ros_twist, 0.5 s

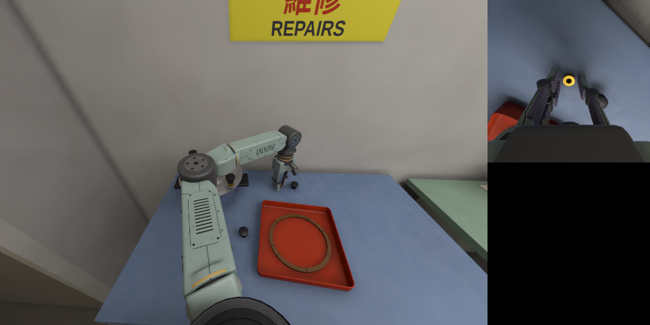R 773 -197 21, 0 0 -100, 45 -89 0, 32. Base. Camera 242 -4 562, 79 -4 -61, -5 -100 0

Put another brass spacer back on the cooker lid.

twist: {linear: {x: 0.000, y: 0.000, z: -0.001}, angular: {x: 0.00, y: -0.01, z: 0.00}}
gripper: {position: 0.012}
cmd_vel: {linear: {x: 0.000, y: 0.000}, angular: {z: 0.000}}
